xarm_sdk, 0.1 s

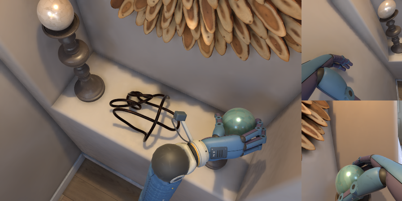R 473 -780 343, 56 -66 -51, -58 -75 33, 92, tips 15 -13 143, 23 93 143, 6 95 143, -11 93 138. L 633 -18 515, 0 0 -100, -100 0 0, 116, tips 15 27 139, 23 -111 142, 6 -111 142, -11 -111 137. Camera 270 -491 1045, 42 -11 -90, -28 -96 -2
right.set_servo_cartesian([473.0, -779.8, 343.3, 147.4, -52.8, -11.0])
right.set_gripper_position(673)
right.move_thumb(14.8, -12.7, 143.1)
right.move_index(23.1, 93.3, 142.8)
right.move_middle(5.8, 95.4, 143.4)
right.move_ring(-10.7, 92.5, 138.0)
left.set_servo_cartesian([633.3, -18.0, 514.7, 180.0, 0.1, -90.0])
left.set_gripper_position(850)
left.move_thumb(15.1, 26.8, 138.8)
left.move_index(23.1, -110.9, 142.1)
left.move_middle(6.0, -110.8, 142.1)
left.move_ring(-10.5, -111.5, 137.5)

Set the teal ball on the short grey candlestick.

right.set_servo_cartesian([472.9, -779.8, 343.3, 147.4, -52.9, -11.0])
right.set_gripper_position(677)
right.move_thumb(14.2, -11.8, 142.6)
right.move_index(23.0, 94.0, 142.8)
right.move_middle(5.8, 96.1, 143.2)
right.move_ring(-10.5, 93.3, 137.9)
left.set_servo_cartesian([633.2, -18.1, 514.7, 180.0, 0.0, -90.0])
